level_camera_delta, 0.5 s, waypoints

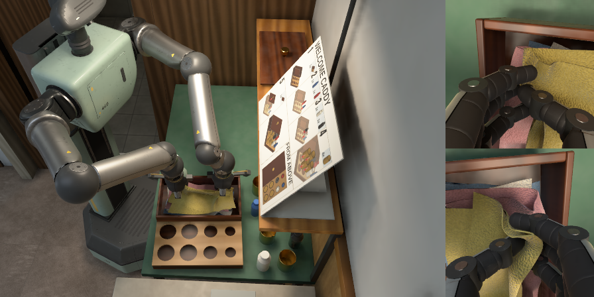R -161 1193 761, 1 96 27, 0 -27 96, 0, tips 0 -4 141, 23 -1 143, 0 12 148, -23 1 143. L -3 1196 774, -1 97 26, 0 26 -97, 0, tips 0 7 142, 23 7 142, 0 -7 149, -23 7 143. Base. Camera 2065, 0 78 62, 100 0 0

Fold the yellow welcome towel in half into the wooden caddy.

R500507504504500500500t500509495i500500499m500486494r500499500 L499511503504500500500t500489494i500500500m500518492r500503498 B500500500
